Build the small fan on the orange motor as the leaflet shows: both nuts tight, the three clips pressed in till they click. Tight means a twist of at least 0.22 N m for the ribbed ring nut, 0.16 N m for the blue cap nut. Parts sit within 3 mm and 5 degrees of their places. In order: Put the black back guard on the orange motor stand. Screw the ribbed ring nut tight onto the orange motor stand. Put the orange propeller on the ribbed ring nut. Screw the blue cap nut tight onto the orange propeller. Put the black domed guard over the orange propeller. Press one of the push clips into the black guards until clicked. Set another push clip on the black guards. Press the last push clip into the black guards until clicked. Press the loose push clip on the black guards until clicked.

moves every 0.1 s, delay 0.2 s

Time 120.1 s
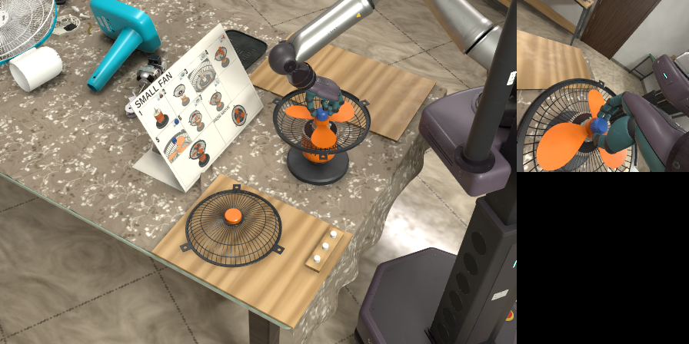C547 R542794580500600500597500523028t515525625i524568626m507568625r490540566l479539560e586701600

R501499499500537500500t502517495i499494497m500493497r500500497l500500497
R501499499500535500500t503520494i499493497m500490496l501500497
R502499498500528500500t505521493i498491497m499489495r500500497
R502498497499517500500t508521493m499487495r500500497l501501498
Rt510521494m499488496l500500498
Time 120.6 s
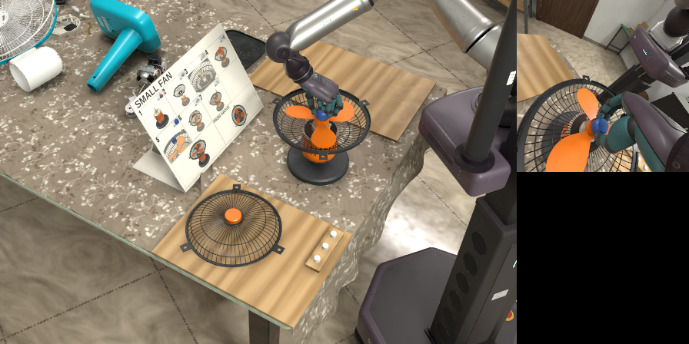C547 R542794581500600501598500478023t511528624i525564625m507568625r490540564l479539557e589703604

Rt511521493i498490497m500491497r500500497l500500498
R502498500500500501500r500500497l500500498
hold
Rm499492497r500501498l500501498
R502498500500502500500
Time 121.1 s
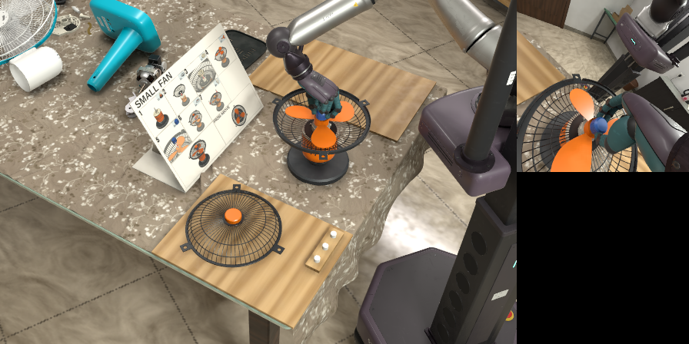C547 R542794580500600500593500464022t512528624i524565625m507565624r490540559l479540554e591703605

R502498500500508500500
R502498500500515500500t510522493r499501499l500501499
R502498500500517501500
R502498500500515501500
Rt513522493i497490497r500501499
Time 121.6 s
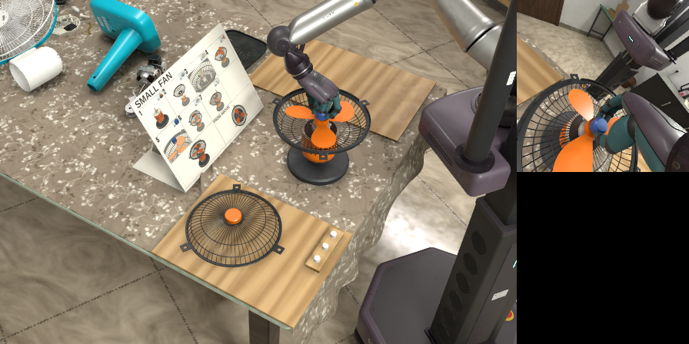C547 R542794580500600500591500458022t511528624i525565625m506565624r490541557l478541552e592703606

R502498500500505500500
Rt515522493i497490497r500501499l500500499
hold
hold
Rt509511498i499495499m500496499
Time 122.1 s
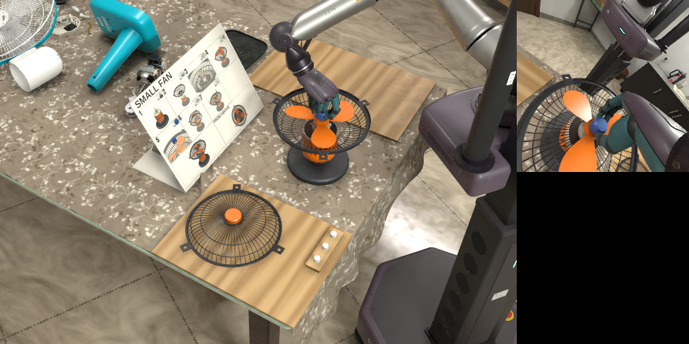C547 R542794580500600500584500446022t510528623i524565625m506565624r490542556l478542551e593703608

R502497500t499500500i501500500m500499500l500500501
Rt500498500i500502500m500502500
R502497500t500496500i500504500m500504500
R501494500t503490500i500511500m500511500r500499502l500500501
R501491499t505490500i500510500m500511500r500497503l501497503
R501485499t505494500m500506500r500498506l501499503
R501480499i499502500r500499504l501498504
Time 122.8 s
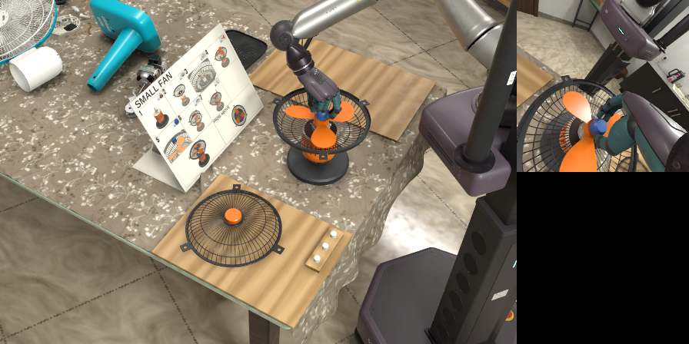C547 R542793580500600500584500446033t510522624i524570625m506571625r490542556l477542552e594703608

R502478500r500500503l501499505
R502480499r500500502
R501487499r500500502
R501493499r500500502l500500501
Rr500500502
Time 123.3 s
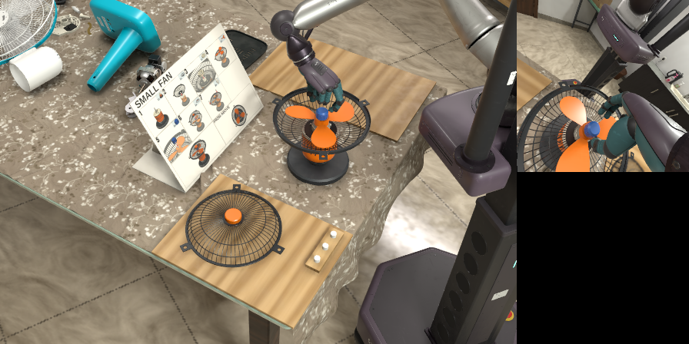C547 R542786580500600500584500445046t514516624i524577625m506577625r490540563l479539558e596698607

Rr500500502
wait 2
Rt500498501i499504501m500496499
Rt500489502i497514502m499480488
Rt500480501i495523500m499472472
Rt501478499i495522498m500474458
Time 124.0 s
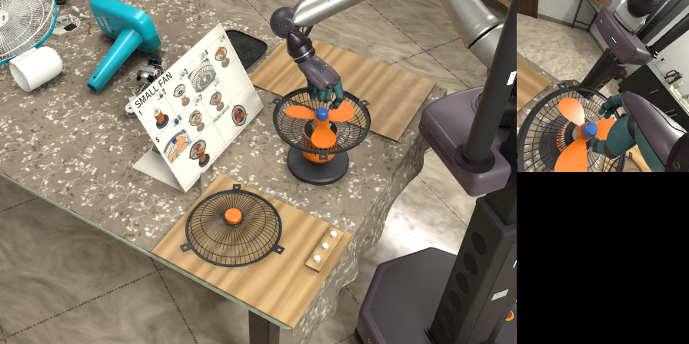C547 R542784580500600500584500446046t514516624i523578626m506576625r490540566l478539559e596698607

Rt501483497i495514496m501487464
Rm501495483
Ri498503499m501499493
Rm500500497
hold
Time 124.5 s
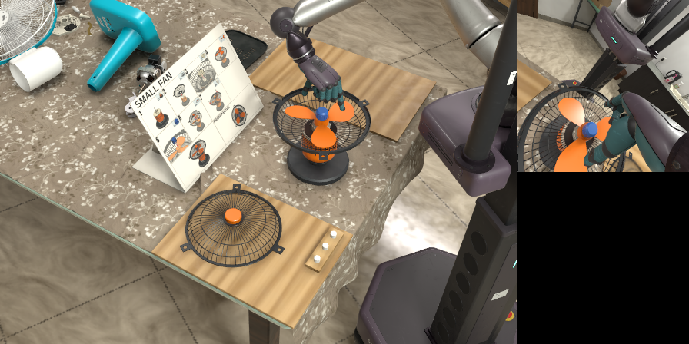C547 R542784580500600500584500446068t515489623i516602625m506543578r490540566l478539559e596698607

Rt500506501i500496501
R498499495501497502500t500518501i500488501
R494499489502492503500t500517501i500488501
R490498482503487505500t500514500i500491499
R487498477503483507500t500507500i500490499
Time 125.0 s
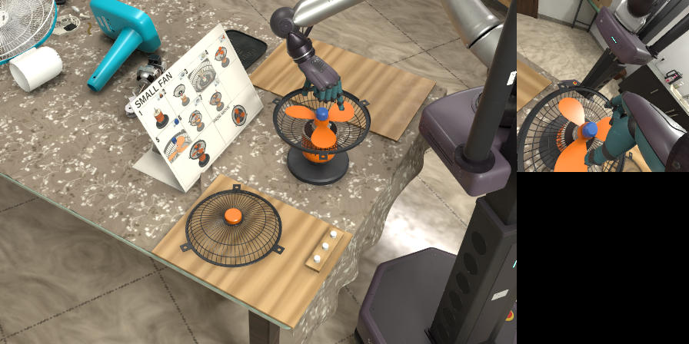C547 R542784580500600500584500446061t515495624i516598626m506543575r490540566l478539559e596698607

R484497475504481508500t500509500i500495500m500500499
R483497474505480508500t500502500
R483498474506480508500i500498500
R484498474506480508500
R484498474506481508500
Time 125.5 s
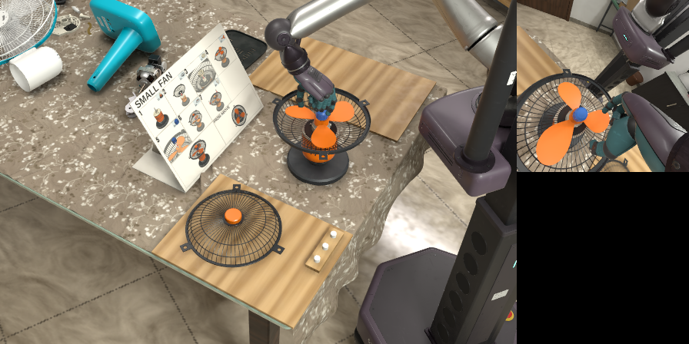C547 R535783571489599504594512469037t515512624i516586625m506543574r490540566l478539559e590696600

R484498473507481507500
R484499473507481507500
R484499473508481507500
R483499474509481507500
R483499474509481507500
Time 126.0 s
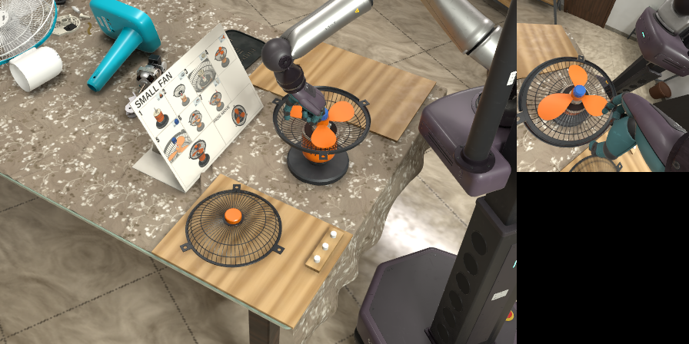C547 R526783559476597509597524501038t515510624i516583625m506543574r490540566l478539559e582694590

R483500474510481506500
R484500474510482506500
R484502474510482506500
R484504474511482506500
R484509474511482506500
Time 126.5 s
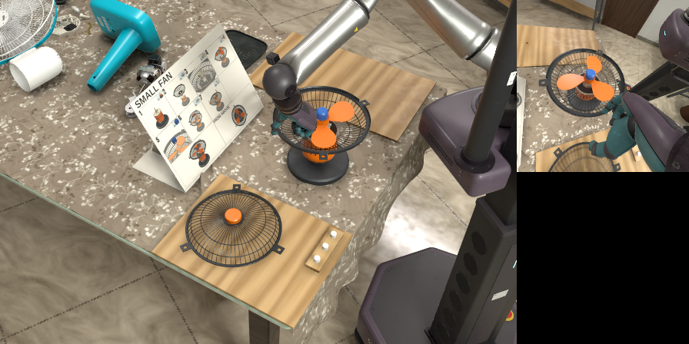C547 R517783548464592514590530533038t515510624i516583625m506543574r490540566l478539559e575693578

R484512474512483506500
R483517474513483506500
R483520474513483506500
R484525473513483505500
R484528474513484505500
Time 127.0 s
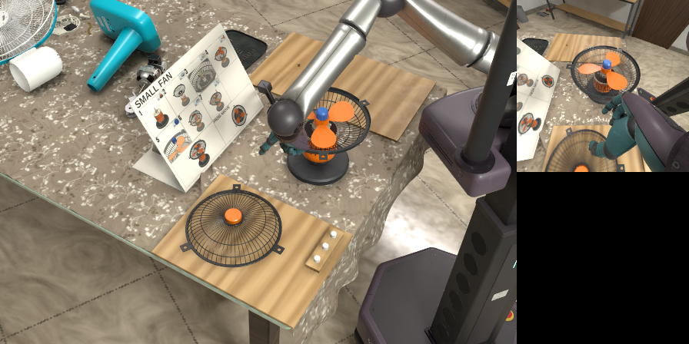C547 R508787537452586519574528561038t515510624i516583625m506543574r490540566l478539559e568696563

R484534474514484505500
R483538474515484505500
R483543474515484505500
R484547475515485504500
R486544478514487504500
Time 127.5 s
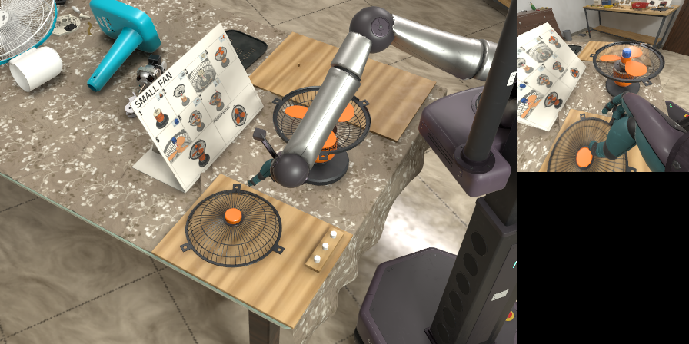C547 R500799527442579522556518581038t515510624i516583625m506543574r490540566l478539559e561708546

R489538482511490503500
R493525489507493503500
R497515494504496502500
hold
hold
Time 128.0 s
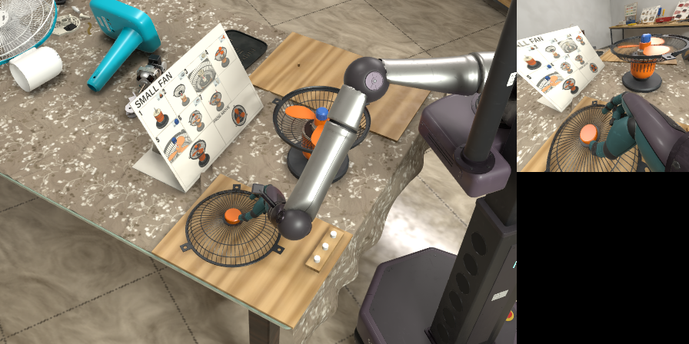C547 R492819517434570526537501593038t515510624i516583625m506543574r490540566l478539559e559726528

R501500501
hold
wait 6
R495505503
R489510505
R484516507
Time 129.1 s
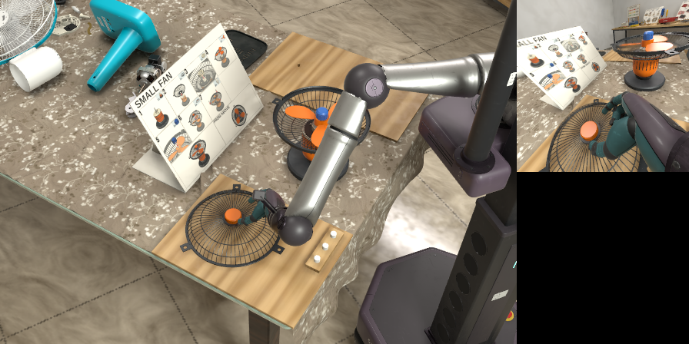C547 R491820516433569526536500593038t515510624i516583625m506543574r490540566l478539559e559728527

R483518507
R485516506500500500500
R489512505
R494506503
R497503502
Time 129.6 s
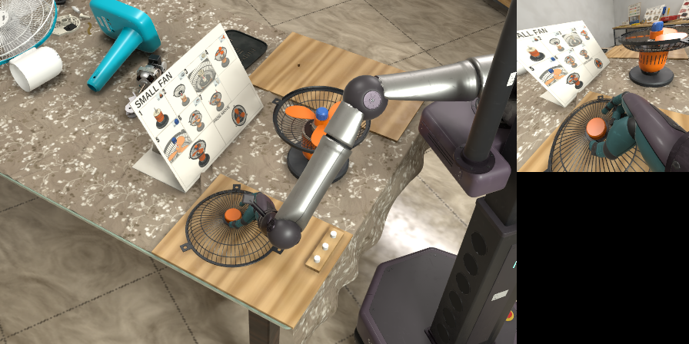C547 R485827519433569526536500593038t515510624i516583625m506543574r490540566l478539559e559736526

hold
hold
hold
Rt500505500i500495500
hold
Ri500495500
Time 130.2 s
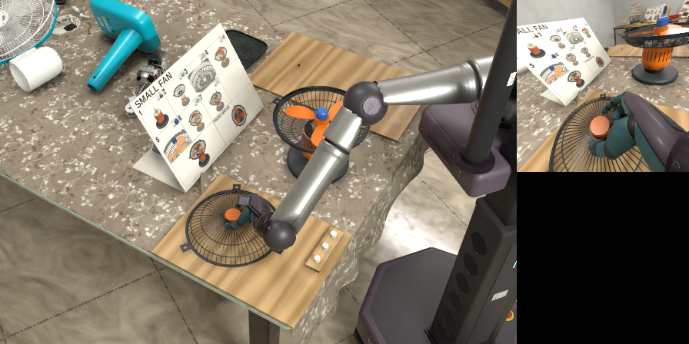C547 R483829520433569526536500593038t515510624i516583625m506543574r490540566l478539559e559739526

Rt500504500i500495500
hold
Rt500503500i500496500
Rt500503500i500496500
Rt500504500i500499500
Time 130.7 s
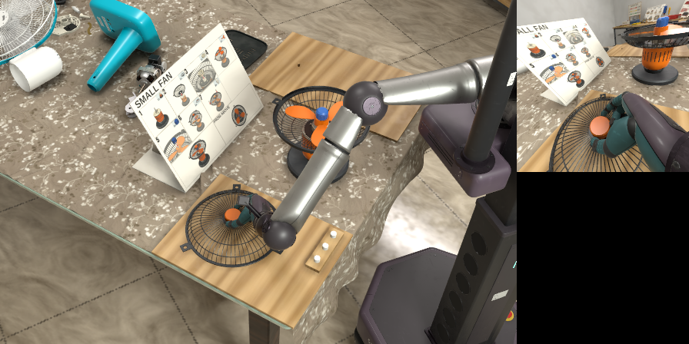C547 R483829520433569526536500593028t515517624i516576625m506543574r490540566l478539559e559739526

Rt500504500i500501500
Ri500495499
Rt500514498i501483497m500500498r500501498l501501498
Rt502524494i503473493m500500497r500500497
Rt502527492i503472491m500500497r500500497l501501497
R501496500t502529491i504472491m500500497r500500497
R501491500m500500497r500500497l500500498
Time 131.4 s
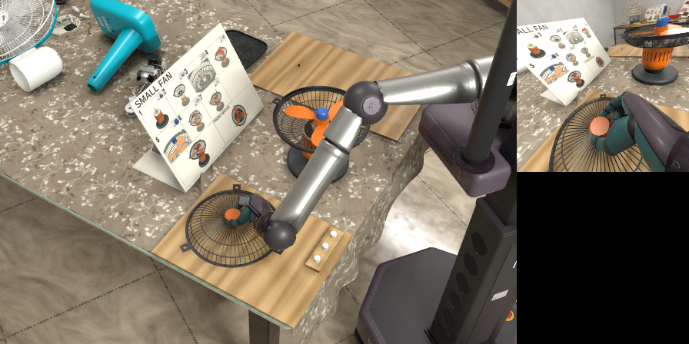C547 R483829520433569526536500593022t516520624i516572625m506543571r490540564l479540557e559739526

R501483501m500500497r500500497l500500498
R501478501i502471491m500500497r500500497l500500498
R501477501t503520495i500478494m500500497l500501498
R501481500t504522494i501477493m500500497r500501497l500501498
R501486500t504525493i503474492m500500497l500501498
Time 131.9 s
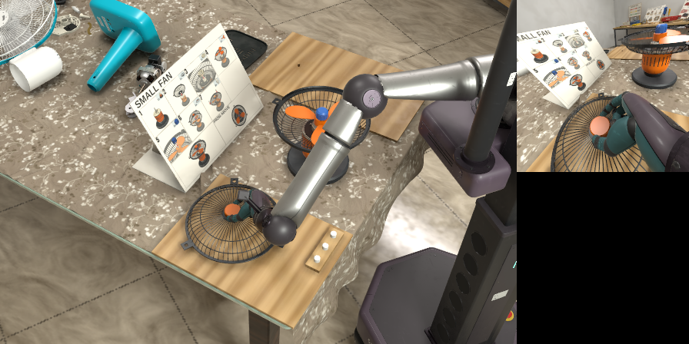C547 R483824520433569526536500593022t514521624i517572625m506543567r490540560l479540554e558735527

R501492500t503528492i504471491m500501498
Rr500501499l500501499
Rm500501499
Rr499501499
hold
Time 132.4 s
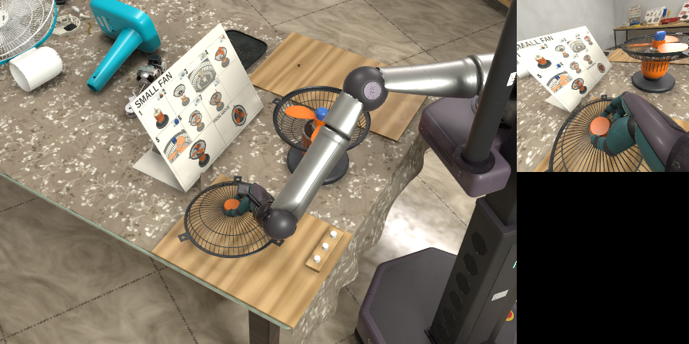C547 R483819520433569526536500593023t516521624i514572625m506544563r490541557l478542551e558731528

hold
R502485501500497500500
R503470502500494500500
R503452505500490500500
R504443506501488500500t501529492r500501500
R504437506501486501500
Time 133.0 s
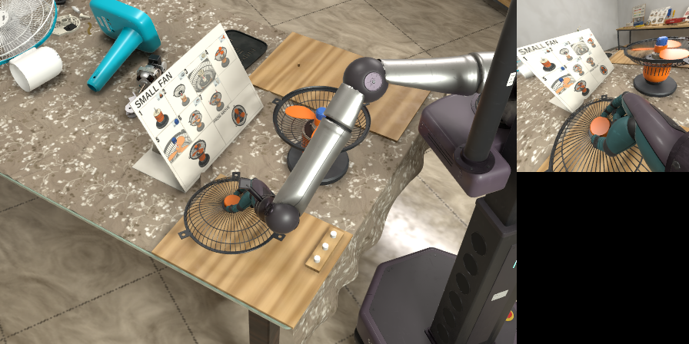C547 R483813520432569523532500595023t516521624i514572625m506545563r490542556l478542551e558726530

R505435506501486501500
R507435509500485500500
R510437512500484500500
R516440519500483500500
R522446526501481501500
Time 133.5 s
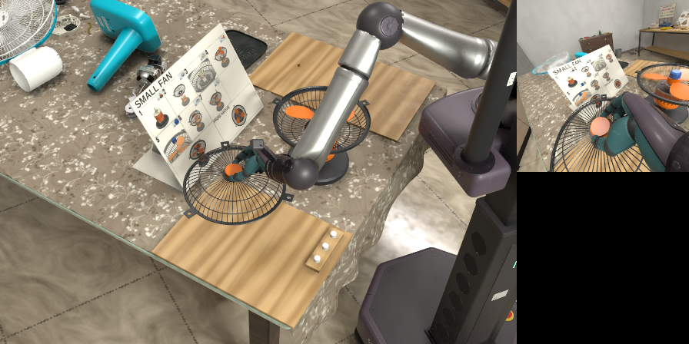C547 R485785522428569507510500600023t514521624i514572625m506545563r490543556l478542551e564699542

R530457535501480501500
R537470542501480500500
R542484546500482500500
R544495547500483500500
R545504548500485500500
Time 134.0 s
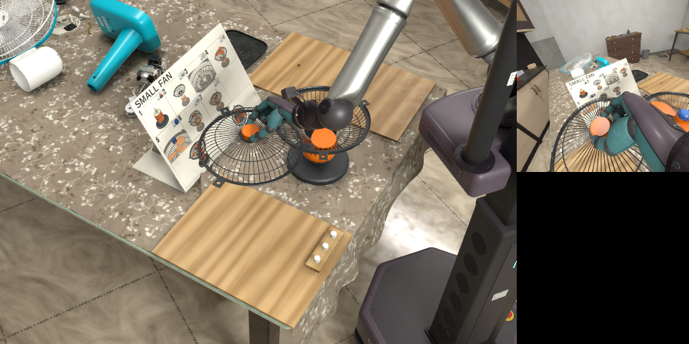C547 R497765535428568486480498598023t514521624i514572625m506545563r490543556l478542551e583673559

R545508548500485500500
R545510548500486500500
R545510547500486500500
R544510547500486500500
R544510547501485500500
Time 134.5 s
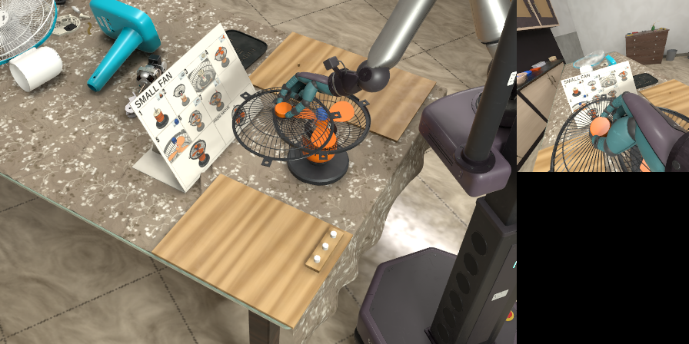C547 R517767556433568470457498590023t514521624i514572625m506545563r490543556l478542551e604662572

R544510547501485500500
R544511545500486500500
R536517536500489500500
R526524526500492500500
R514526513
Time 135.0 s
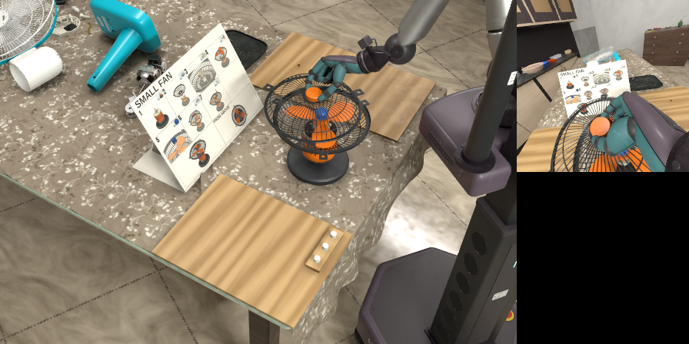C547 R537773576442569456439498579023t514521624i514572625m506545563r490543556l478542551e625663591

R506522506
R502514501500499501500
R501507499
hold
R502500500
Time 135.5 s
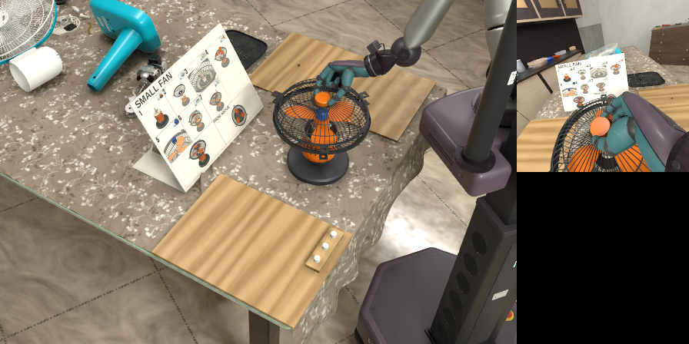C547 R542782581444568453434498575023t514521624i514572625m506545563r490543556l478542551e630674605

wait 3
R501499499
hold
R501501499500501499500
R502504499499502499500
R502507499498502499500
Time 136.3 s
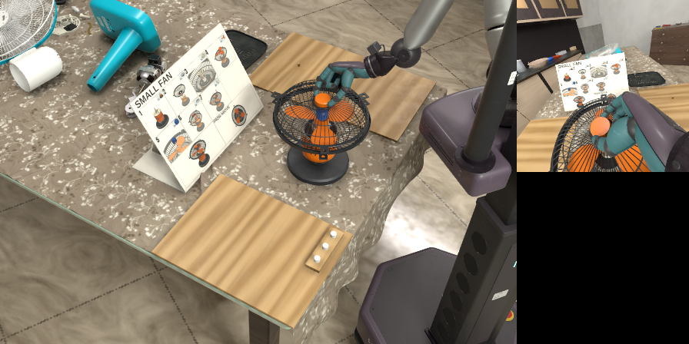C547 R542783581444568453434498575023t514521624i514572625m506545563r490543556l478542551e630675606

R502509499498502499500
R502508499
R502506499
R502504499
R501502500
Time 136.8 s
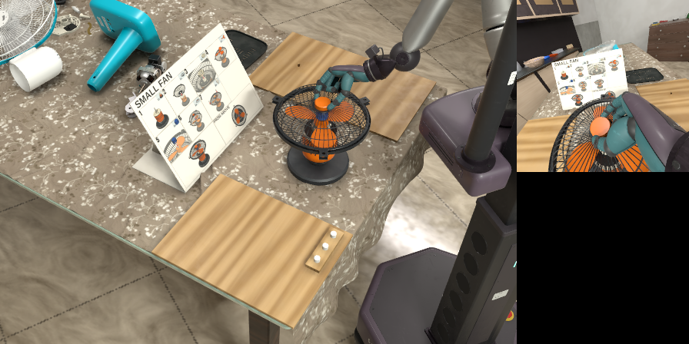C547 R543786581444568453436501577023t514521624i514572625m506545563r490543556l478542551e628677607

R501501500
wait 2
Rt501515497i503485497
R501499499t499500500i500499500
Rt500498500i500502500
Rt499496500i499504500
Rt500491500i500510500m500499503r500499502l500499501
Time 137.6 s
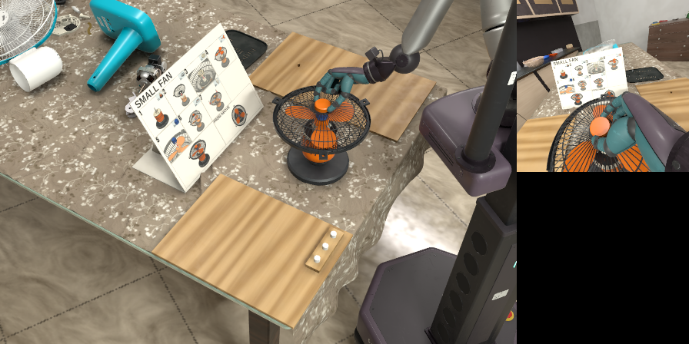C547 R543787581444568453436501577024t514519625i515572625m506545563r490543556l478542551e627678608

R502498500t501490500i501511500m500499506r500499504l501498505
R503496501t501494500i501507500l500499503
R506492503t501499500i501502500m500500506r500499506l501498503
R509486506i500499500m500500506l501498503
R512482508r500499505
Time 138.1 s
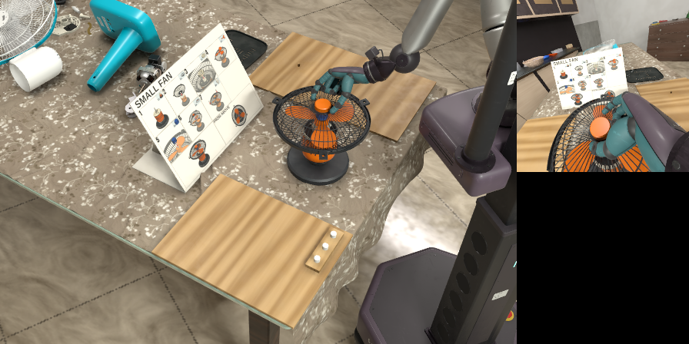C547 R543787581444568453436501577040t515509625i515584625m506544568r490542560l478540555e628678608

R512480509r500500502
R510482508m500500501r500500502l500500501
R507488505
Rl500501501
hold
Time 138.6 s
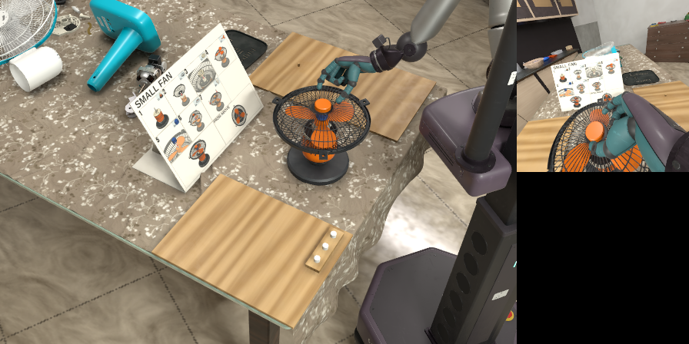C547 R547780584444568453437501577039t515510625i515583625m506544574r490540565l479538558e637671604

Rl500501501
hold
hold
hold
R501499498
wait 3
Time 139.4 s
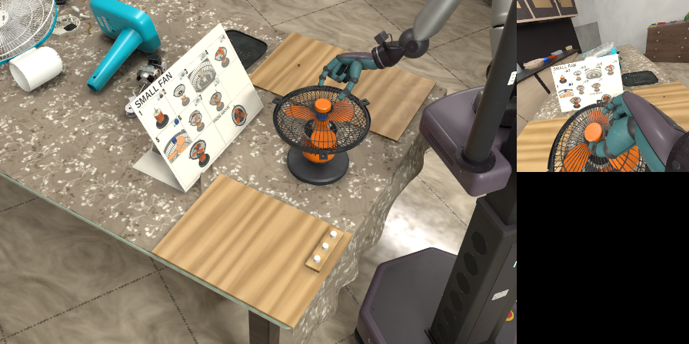C547 R548779585444568453437501577039t515510625i515583625m506543574r490540566l478539559e639670603

R492496490504498499500t500505500i500494500
R483493479508496498500t500511500i500488500
R474490465513493496500t500511500i500488500
R470489456516491494500t500510500i500489500
R472489449517489493500t500508500i500495500
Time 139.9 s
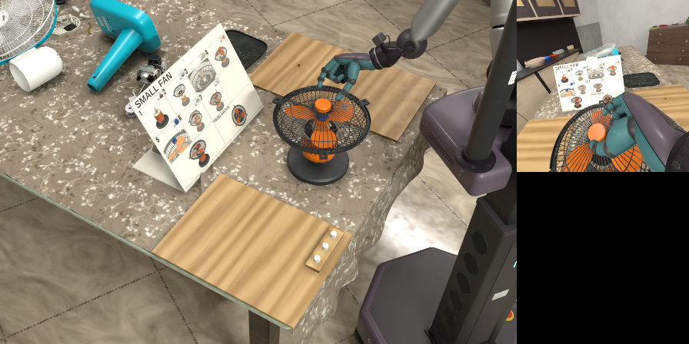C547 R545778582446571455435499576031t515515625i515577625m506543574r490540566l478539559e634668600

R477489446517489493500t500503500i500496500
R483491444517488493500
R488493442517488493500t500504499i500493499m500500499r500500499
R494497439516487492500t500501500i500499500m500500501r500499500
R499502438515487491500t500502500m500500501r500499500
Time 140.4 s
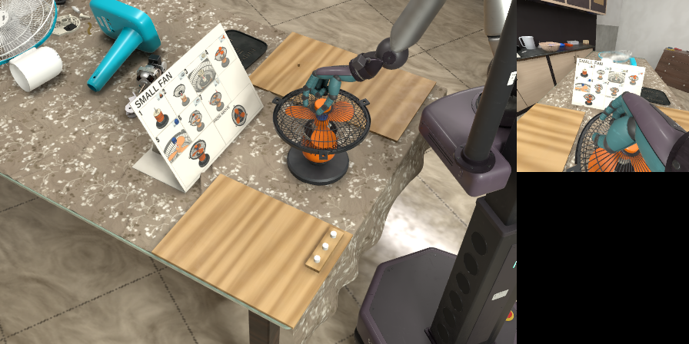C547 R533774561461586467423489563016t515525625i515567626m506543574r490540566l478539559e616657574

R504512440514487491500m500500501r500500501
R508523443514488491500r500501500
R511534450512489492500
R514542456511489492500
R516548463509490493500
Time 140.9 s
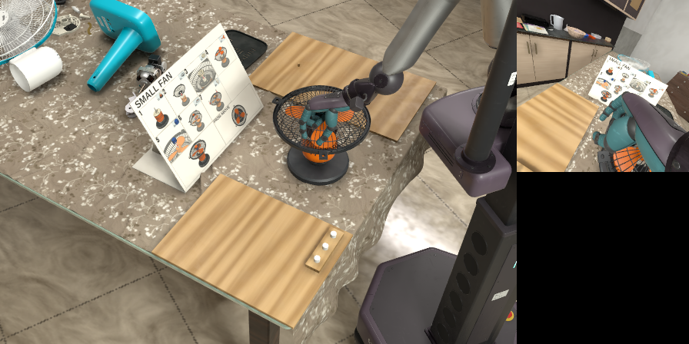C547 R532778535478596482411488543013t515527625i515566626m506543575r490540566l478539559e608655551

R517551469508492493500
R518554474506493494500
R518555478505494495500
R519556480505494495500
R518555482504494495500
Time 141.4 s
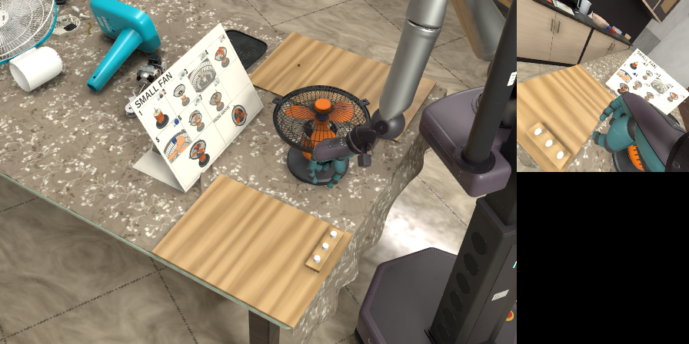C547 R538800519492599494404494529013t515527625i515566626m506543575r490540566l478539559e588667540

R516548485504495496500
R513538489503496497500
R509524493
R505513496
hold
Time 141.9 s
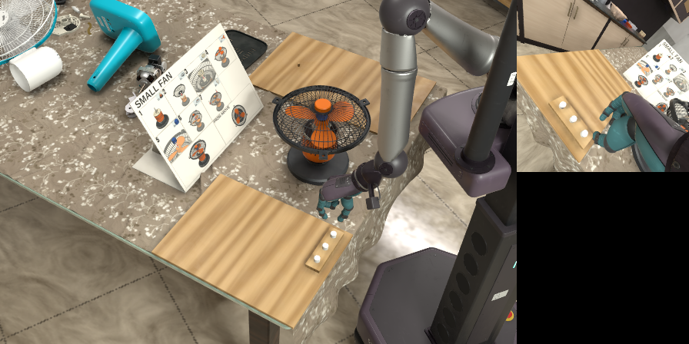C547 R546823511500600500402500520013t515527625i515566626m506543575r490540566l478539559e572686532

hold
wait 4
R500500501
hold
hold
hold
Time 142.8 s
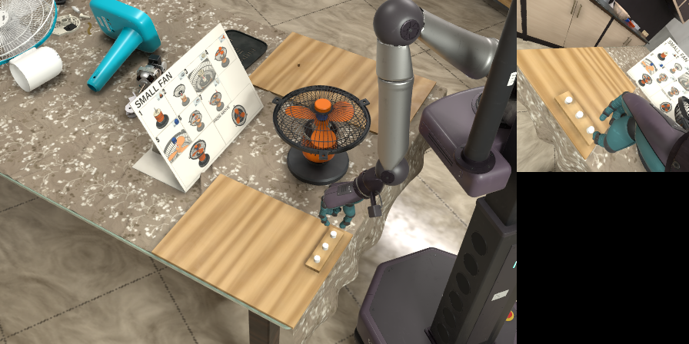C547 R547826510500600500402500519013t515527625i515566626m506543575r490540566l478539559e570690530

R501506501
R501513501
R501520501
R501522500
R502520500
R501515500
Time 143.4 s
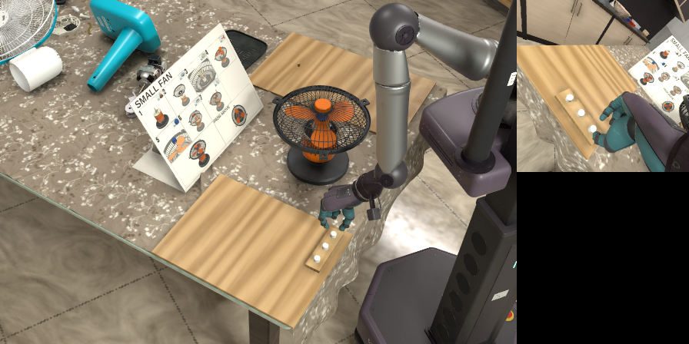C547 R547830510500600500402500519013t515527625i515566626m506543575r490540566l478539559e568694530

R501508500
R501504500
hold
R501500500
hold
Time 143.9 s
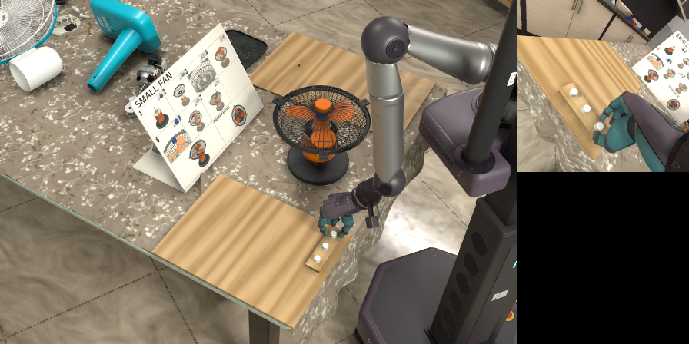C547 R547836510500600500402500519013t515527625i515566626m506543575r490540566l478539559e565700529

hold
Rt500506500i500495500
R501499500500499500500
Rt500505500i501494500
Rt500505500i501494500
Rt500505500i501494500
Rt500504498i500495498m500500499
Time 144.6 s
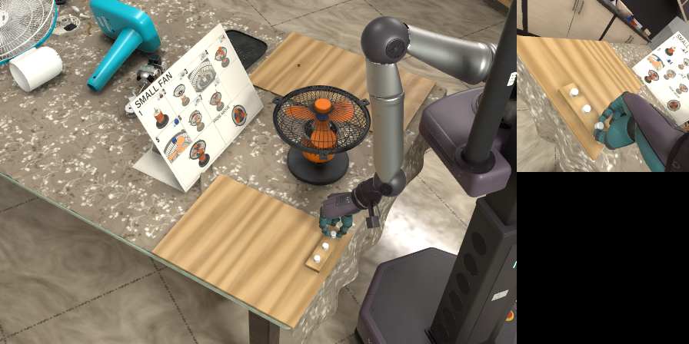C547 R547836510500600500402500519005t515533625i516562626m506543575r490540566l478539559e565700530

Rt501510496i501490496m500500497r500500498l501500498
R501499500500501500500t501516494i502485494r500500497
R500497500m500500497r500500497l501500497
R500494500t502516495i503485495m500500497r500500497
R501490501m500500497r500500497l501500498
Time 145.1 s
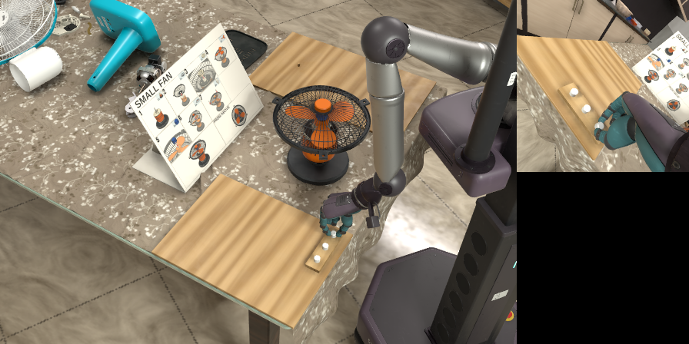C547 R547836510500600500402500519003t515534624i516559625m506544572r490540564l479539558e565700530

R501486501m500500497r500500497l500500498
R501483501m500500497r500500497l500500498
R501481500
R501484500m500500497r500501497l500501498
R501490500
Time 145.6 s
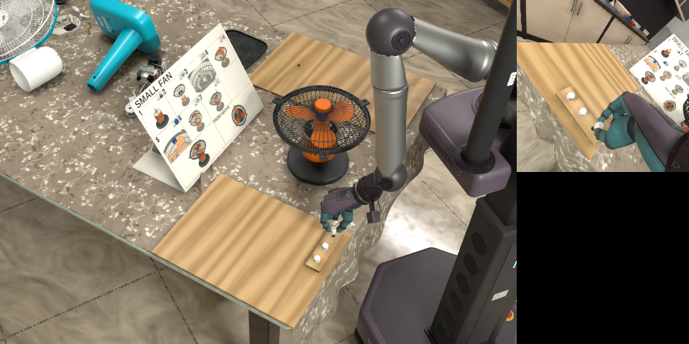C547 R547832510500600500402500520002t515535624i517559626m506544568r490540560l479540554e567696530

Rt503515495m500500497l500501498
R500498500
Rm500501498r500501499l500501499
hold
hold
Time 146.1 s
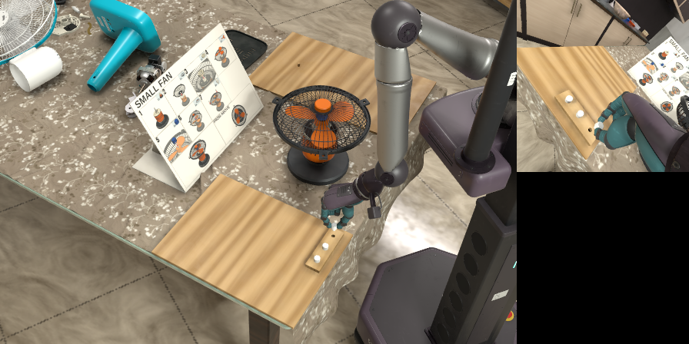C547 R547827510500600500402500519002t515534624i517559626m506544564r490541557l478541552e569691530

R503488507500503500500r499501499
R505475513500506500500
R507460521500509500500
R508452525501511500500
R509446528501513500500
R509445529501514500500
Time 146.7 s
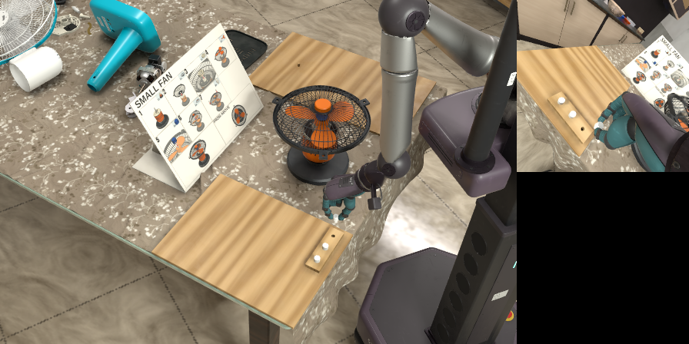C547 R548820514500600500403500525003t515534624i517559626m506545563r490542556l478542551e574684533

R509446531500514500500
R510448534500514500500
R512451538501514500500
R513456542501515500500
R514462546501515500500
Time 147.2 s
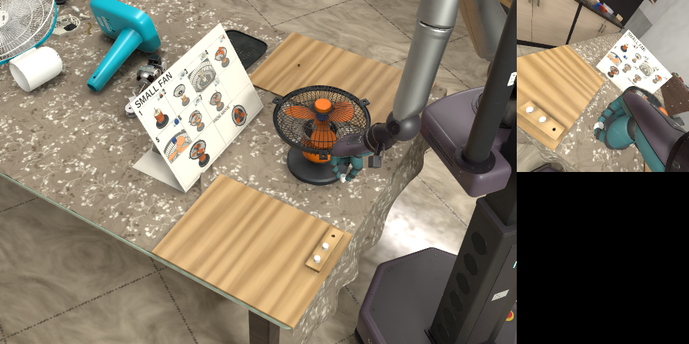C547 R551798526500600501410499543003t515534624i517559626m506545563r490542556l478542551e597661539

R515468551501516500500t504515495i501485494
R516475555501515500500
R517481557501515500500
R517488559500515500500
R517492560500514500500
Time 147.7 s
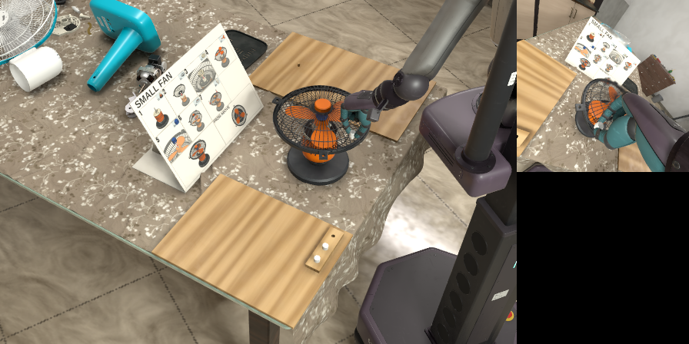C547 R558780546500600502422498563003t516534624i516559625m506545563r490542556l478542551e621650544

R517496561500514500500
R518497560501513500500
R518498560501513500500t500516495
R518499559501513500500
R515507550501512500500
